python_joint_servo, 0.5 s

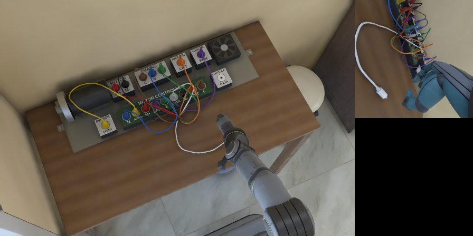R joints -39 5 -43 138 53 -11 -74, 457 -67 82, 12 -41 -90, 99 14 7, 11, tips 14 23 91, 14 56 92, 6 37 62. Torso joints 493. Base. Camera 90 265 1424, 32 -13 -94, -41 -91 -1
arm.servo_j([-0.675, 0.095, -0.742, 2.400, 0.922, -0.201, -1.291])
arm.gripper.move(0.011)
arm.move_thumb(0.014, 0.023, 0.091)
arm.move_index(0.014, 0.056, 0.092)
arm.move_middle(0.006, 0.037, 0.062)
torso.move(0.493)
base.move(0.000, 0.000, 0.000)

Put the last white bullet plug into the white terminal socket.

arm.servo_j([-0.579, 0.185, -0.621, 2.439, 0.662, -0.261, -1.079])
